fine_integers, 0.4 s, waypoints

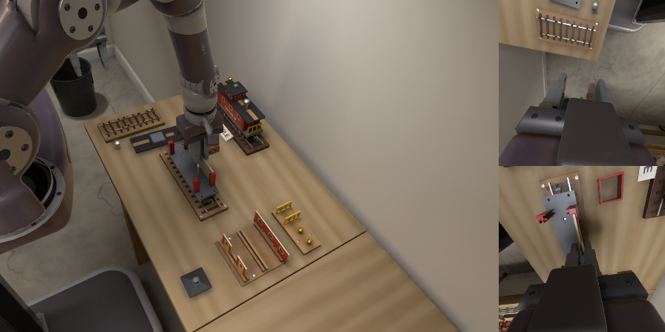R 422 -4 890, 0 0 -100, 100 -1 0, 13. L 285 326 972, 0 -1 -100, -100 1 0, 57. Base. Camera 128 -558 1563, 42 52 -75, 84 -54 10
42165,-415,88958,-22292,-22131,68,1269,28528,32608,97224,22110,-22240,59,5737,0,0,0

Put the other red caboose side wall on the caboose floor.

42315,-1106,91958,-22353,-22013,175,1269,28530,32545,97244,22246,-22196,-14,5737,19,-1,1
